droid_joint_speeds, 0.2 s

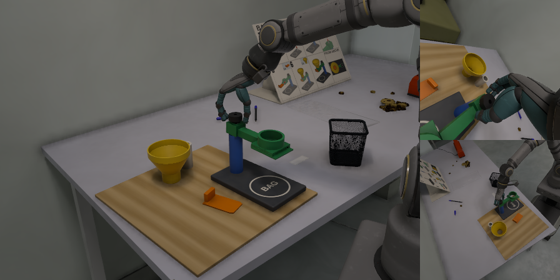R joints 82 28 61 99 -13 35 -23, 497 -208 171, -3 -2 -100, 100 1 -3, 41, tips 13 12 105, 18 66 106, 3 66 105. Torso joints 451. Base. Camera 84 578 532, 47 -77 -43, -86 -51 -5

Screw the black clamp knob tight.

[-0.34, 1.04, 0.27, -1.07, -0.16, 1.45, -1.78, 0.49, 0.000, 0.000, 0.000, 0.000, 0.000, 0.000, 0.000, 0.000, 0.000, 0.000, 0.000, 0.000, 0.00]
